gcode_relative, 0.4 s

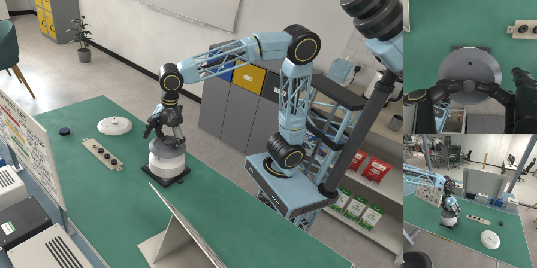R 602 -104 153, 0 2 -100, 41 -91 -2, 22, tips 0 -25 157, 30 99 175, 0 20 159, -30 98 175. Base. Camera 904 725 826, -39 -72 -57, -91 40 12

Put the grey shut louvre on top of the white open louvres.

G91 G1 X-0.1 Y0.1 Z-4.2 A0.0 B0.0 C0.0 S7.1
